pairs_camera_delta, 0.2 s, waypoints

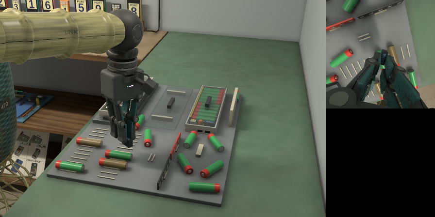R -92 51 918, -3 92 40, -77 23 -60, 11. Camera 541, 1 -90 -44

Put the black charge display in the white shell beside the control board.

position x=+1 y=-9 z=+19 rotation rx=-0.8 ry=+16.9 rz=+9.2 grip=-11
